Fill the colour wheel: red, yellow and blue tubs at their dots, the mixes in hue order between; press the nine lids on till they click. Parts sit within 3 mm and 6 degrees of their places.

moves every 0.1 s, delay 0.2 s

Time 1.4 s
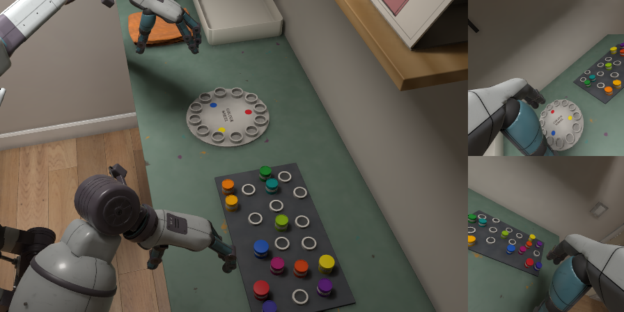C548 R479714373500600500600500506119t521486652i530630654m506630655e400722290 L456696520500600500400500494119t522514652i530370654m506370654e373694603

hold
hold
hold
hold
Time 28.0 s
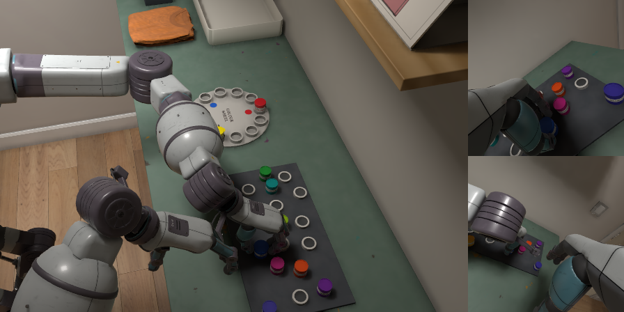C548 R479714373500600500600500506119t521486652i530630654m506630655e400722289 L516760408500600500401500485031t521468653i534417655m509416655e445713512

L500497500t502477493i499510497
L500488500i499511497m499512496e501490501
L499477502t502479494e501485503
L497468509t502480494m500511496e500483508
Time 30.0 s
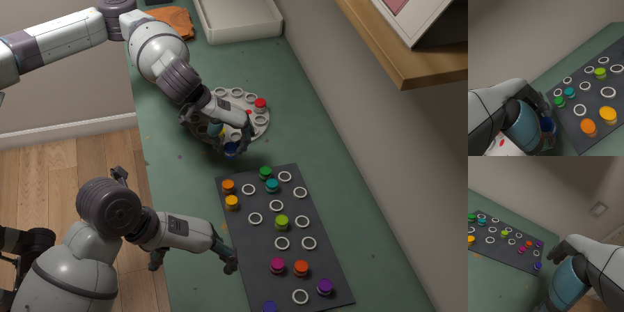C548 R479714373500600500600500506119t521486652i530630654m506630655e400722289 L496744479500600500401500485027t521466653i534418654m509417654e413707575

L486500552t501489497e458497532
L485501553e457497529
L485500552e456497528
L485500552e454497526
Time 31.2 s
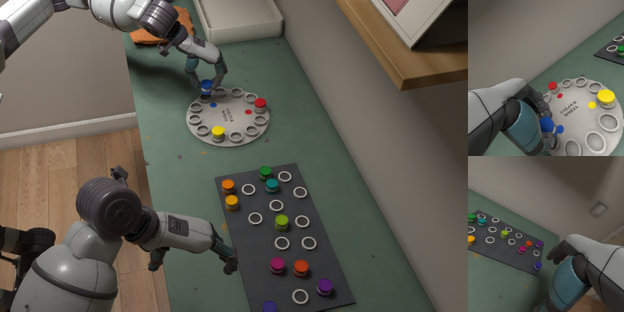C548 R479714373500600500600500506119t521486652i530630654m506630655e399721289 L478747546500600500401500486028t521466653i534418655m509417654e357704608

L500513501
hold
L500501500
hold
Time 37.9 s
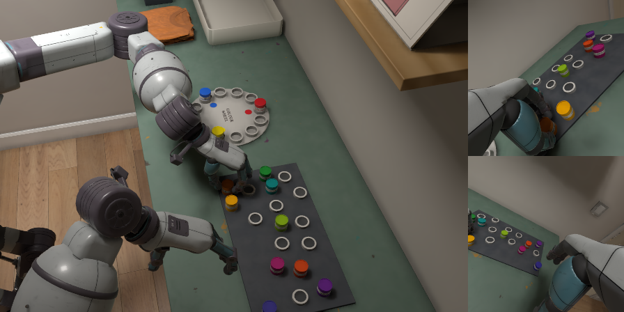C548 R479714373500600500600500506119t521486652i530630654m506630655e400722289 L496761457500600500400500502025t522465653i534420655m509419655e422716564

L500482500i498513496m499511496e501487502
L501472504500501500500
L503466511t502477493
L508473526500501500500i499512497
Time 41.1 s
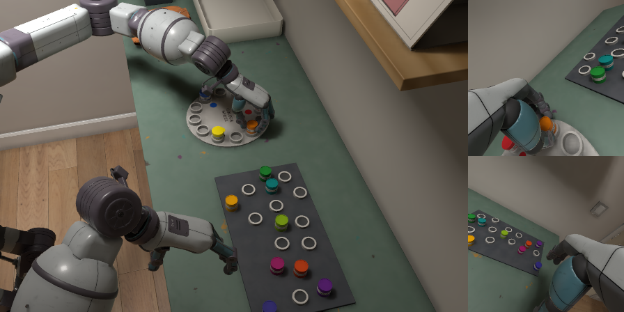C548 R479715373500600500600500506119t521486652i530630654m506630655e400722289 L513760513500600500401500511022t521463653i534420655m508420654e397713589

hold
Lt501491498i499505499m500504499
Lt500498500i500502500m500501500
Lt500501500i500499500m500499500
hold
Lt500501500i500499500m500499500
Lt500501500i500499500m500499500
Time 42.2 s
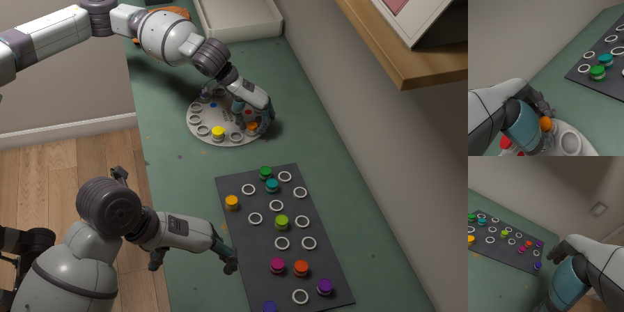C548 R479714373500600500600500506119t521486652i530630654m506630655e400722289 L513761513500600500401500511030t521467653i535416655m508417654e397714589

L500497500m501501500
L500489500m500502500
L499480498500501500500t501501500i500498500m500499500e502490500
L497474489500502500500m500499500e505488498
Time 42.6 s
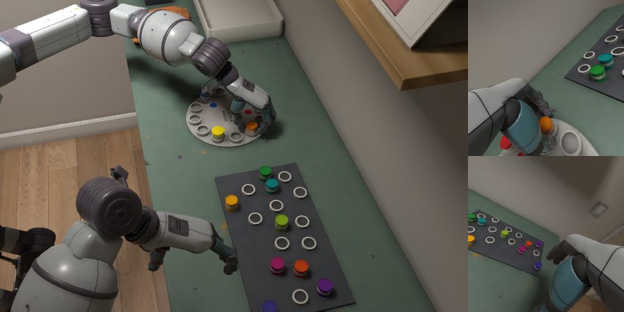C548 R479715373500600500600500506119t521486652i530630654m506630655e400722289 L513760513500600500401500511037t521471653i534413655m509412654e397714589

L495473477500504500500i500499500e510489494
L492481462500506500500t500501500e515493489
L490490453501507501500e518497486
L490497449500507501500e520499484
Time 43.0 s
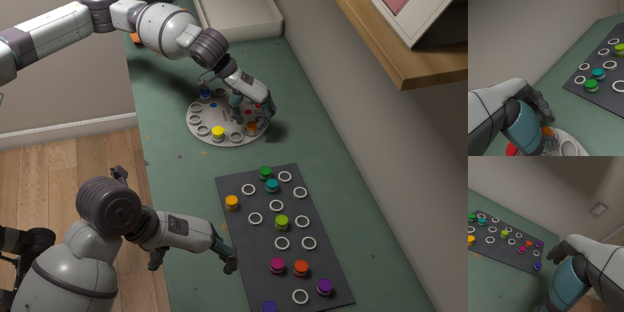C548 R479714373500600500600500506119t521486652i530630654m506630655e400722289 L511750506500600500401501516039t521472653i534412655m509412654e399710588

L489499449500507500500
L489499450500507500500
L489499449500507500500
L489500449500507500500e521501478
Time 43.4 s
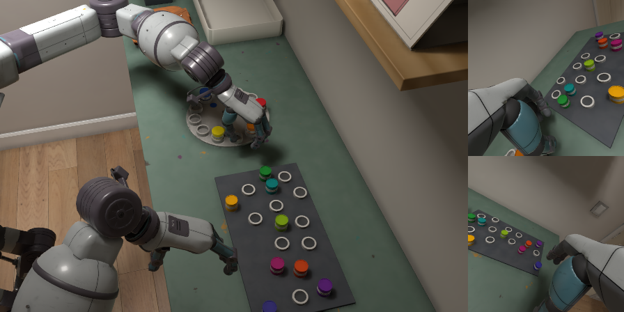C548 R480715373499600500600501506119t521486652i530630654m506630655e400722289 L507748484500600500403500526040t521472653i534412655m509412654e407709581

L489501449500507500500e521499477
L489501449499507500500e522501474
L490503451499507500500e521502474
L491505458500507500500
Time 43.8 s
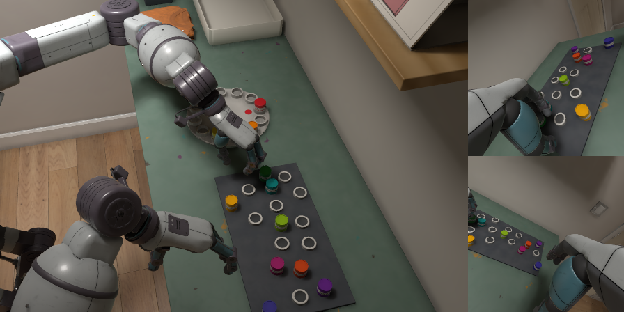C548 R479714373500600500600500506119t521486652i530630654m506630655e400721289 L502748462500600501407500536040t521472653i534412655m509412654e417710571

L493507467500505500500
L495511480499503500500
L498511491499502500500
L500507498
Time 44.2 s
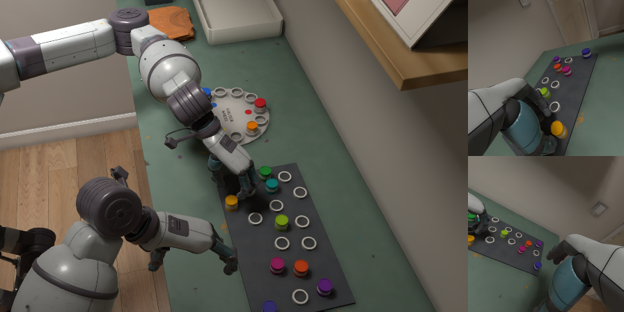C548 R479715373500600500600500506119t521486652i530630654m506630655e400722289 L498751445500600500410500544040t521472653i534412655m509412654e425711561

hold
hold
hold
L500505500
L500510500
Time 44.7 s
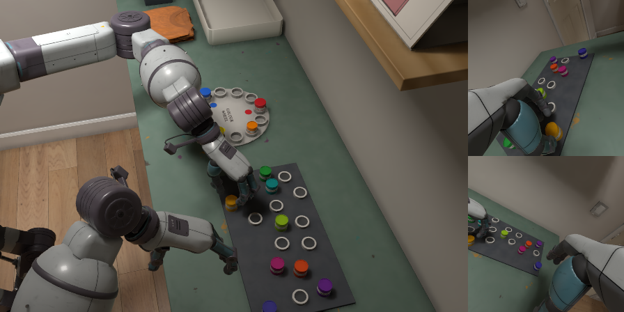C548 R479714373500600500600500506119t521486652i530630654m506630655e400722289 L498753444500600500411500545040t521472653i534412655m509412654e425713560

L500514500
L500515500t500498500i500502500m500502500
L500513500t500495500i500505500m500505500
L500510501i500505500e499501501
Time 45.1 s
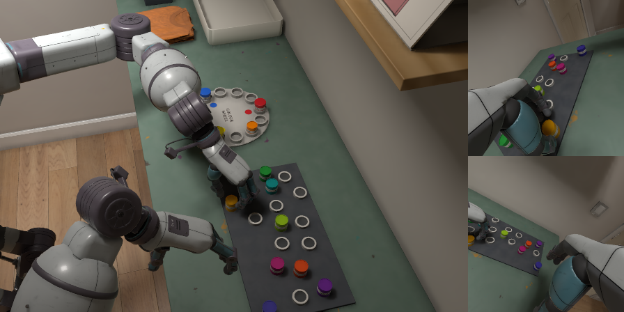C548 R479715373500600500600500506119t521486652i530630654m506630655e400722289 L498758444500600500411500545040t521472653i534412655m509412654e425715560

Lt500496500i500505500m500505500
L500501500t500496500i500505500m500505500
Li500505500m500505500
Lt500496500i500503500
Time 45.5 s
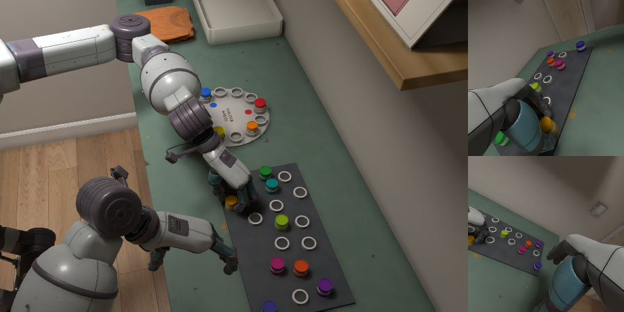C548 R479714373500600500600500506119t521486652i530630654m506630655e400722289 L498761444500600500411500545029t522467653i534418655m509418654e424716560

Lt501490497i499505498m500504498
L500499500t502479494i499509497m499509496
L500490500t502477493i498510497m499510496
L500480501t502480494m499509496
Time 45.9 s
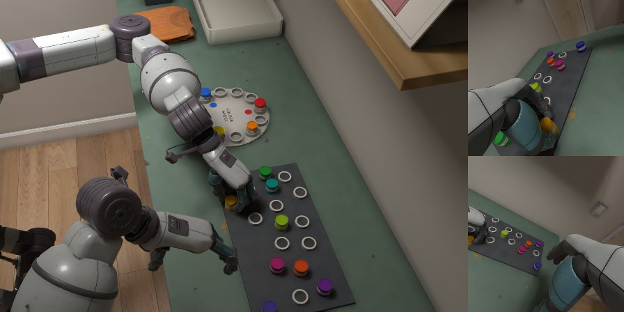C548 R479715373500600500600500506119t521486652i530630654m506630655e400722289 L498761444500600500411500545024t522465653i534420654m509420654e424717560

L500470507500502500500i498511497m500510496
L501467516501503500500t501482495i499511497
L502474531500505500500m500509497e486486521
L502486545500507501500t501482495i499510497e477491531
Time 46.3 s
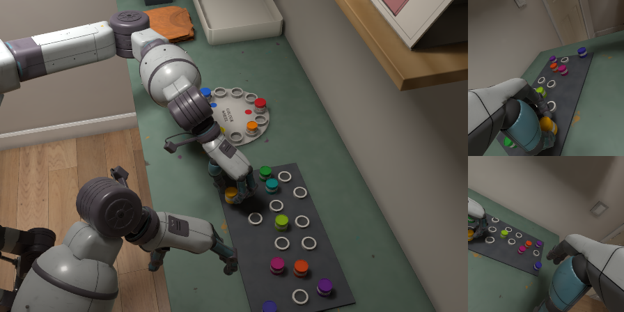C548 R480715373500600500600500506119t521486652i530630654m506630655e400722289 L498751446500600500411500546023t522464653i533420654m509421654e424713561

L503493553500508500500t501483495i498509497e471497535
L503498554500508500500t502484496i498508498m499508497e470499533
L503500554500508501500t502485496
L503500553500508501500i499508498
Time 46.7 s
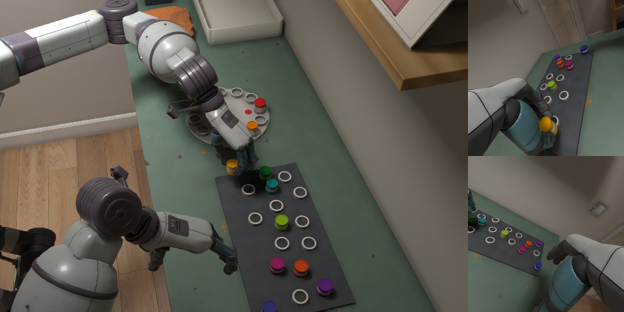C548 R479714373500600500600500506119t521486652i530630654m506630655e400722289 L499746465501600500417500555023t521464653i534421654m509421654e416709573

L503501553500508501500t501486496
L503502553500508500500e473501522
L503505552500508500500m500507498e474500520
L503508549500507501500e478502516
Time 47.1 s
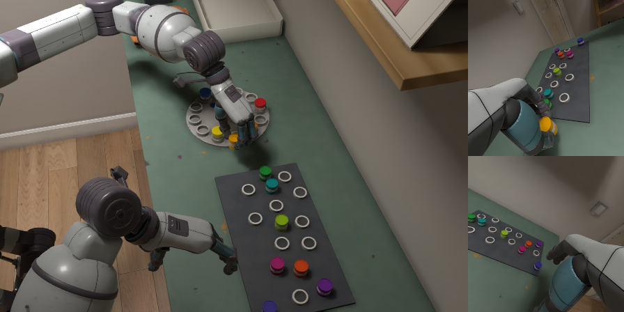C548 R479715373500600500600500506119t521486652i530630654m506630655e400722289 L500746488500600500424500565023t521464653i534420655m509421654e403710584

L502517535500505501500e485506510
L501524518500503501500
L501522506
L500515501501500500500t501487497i499507498
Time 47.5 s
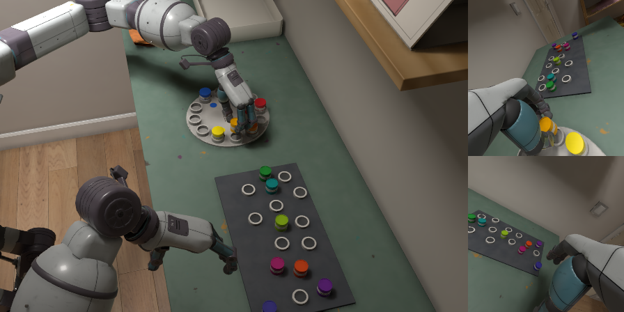C548 R479714373500600500600500506119t521486652i530630654m506630655e400722289 L501751506500600500431500572023t521464653i534421655m509421655e394711591

L500506500
hold
Lt501487497
hold
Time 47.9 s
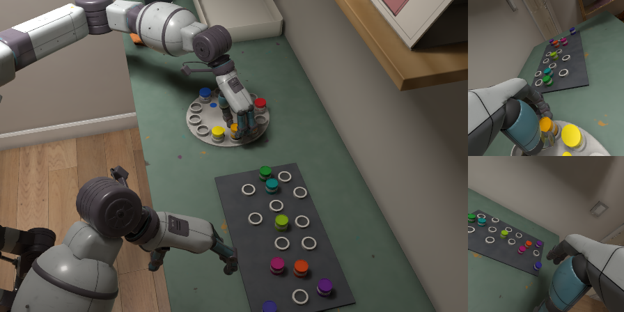C548 R479714373500600500600500506119t521486652i530630654m506630655e400722289 L501757507500600500431500572023t521464653i534421655m509421655e393714591

hold
L500501499
L501502498
L501504499
L500505500
L500506500
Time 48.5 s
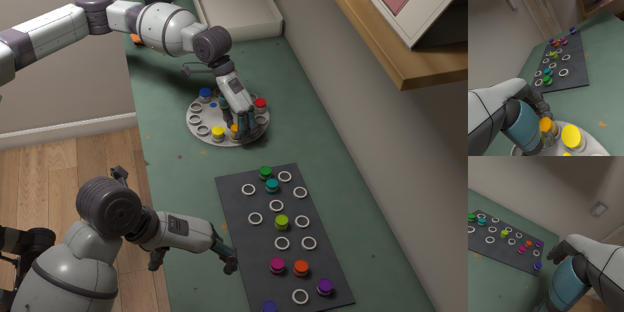C548 R479714373500600500600500506119t521486652i530630654m506630655e400722289 L502757506500600500431500572023t521465653i534421654m509421655e393714591

L500506500
L500506500
L500505500
L500503500
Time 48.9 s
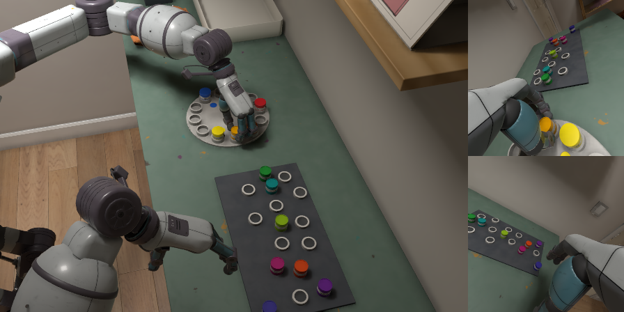C548 R479714373500600500600500506119t521486652i530630654m506630655e400722289 L502760506500600500431500572023t521465653i534421654m509421655e393715591

hold
L500501500
hold
Lt501489498i499506499m500505498
Lt501495499i500503499m500502499
Lt500500499i500499500m500499500
Lt500501500
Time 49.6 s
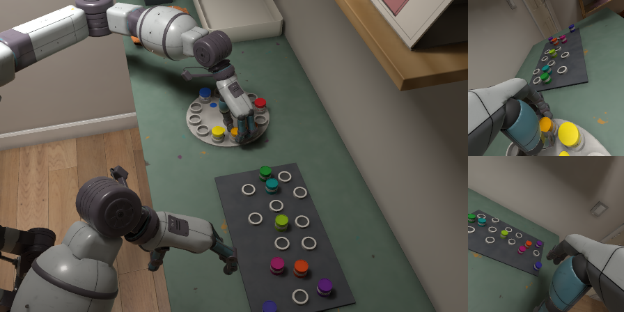C548 R479714373500600500600500506119t521486652i530630654m506630655e400722289 L502761506500600500431500572023t521465653i534421655m509421654e393716591

Li500499500m500499500
L500501500t500501500i500499500m500499500
Lt500501500i500498500m500498500
Lt500505500i500494500m500493500
Lm500492500
Lt500503500
Lm500499500
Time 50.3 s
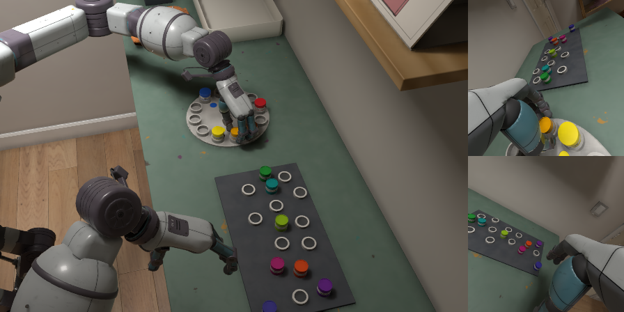C548 R479714373500600500600500506119t521486652i530630654m506630655e400722289 L502761507500600500431500572033t521469653i534416655m509415654e393716591

L500492500
L500483499i500499500
L502475492t500501500m500499500e507489497
L506473482500499500500i500499500e514488492
